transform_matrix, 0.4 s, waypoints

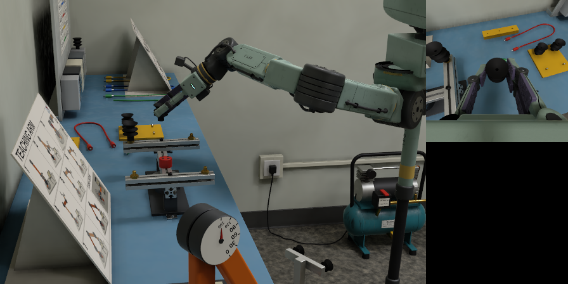R 828 -192 1000, 74 -22 -64, -28 -96 0, 38. Base. Camera 956 1459 1452, -15 -94 -32, -99 16 1
matrix: 0.615 -0.279 0.738 0.828 -0.176 -0.960 -0.216 -0.192 0.769 0.003 -0.640 1.000; gripper: 0.038
base: 0.000 0.000 0.000

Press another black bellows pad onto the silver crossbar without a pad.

matrix: 0.626 -0.231 0.745 0.857 -0.151 -0.973 -0.175 -0.026 0.765 -0.003 -0.644 1.011; gripper: 0.028
